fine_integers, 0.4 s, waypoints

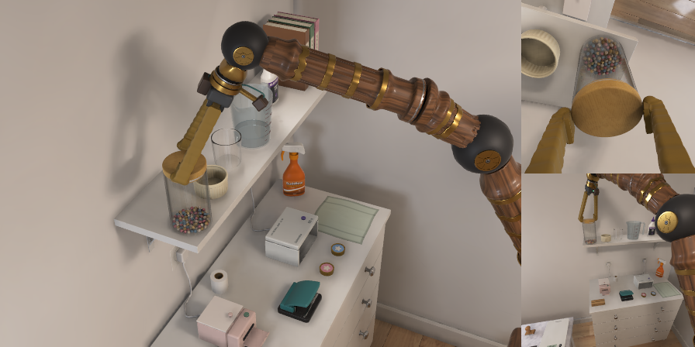R 414 -912 1500, 20 -43 -88, 91 42 0, 97. Camera 1419 -190 2398, -70 -37 -61, -45 89 -3
41404,-91199,150013,14556,22808,-3613,9715

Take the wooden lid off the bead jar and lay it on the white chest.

41388,-91221,153157,14359,22920,-3570,8500
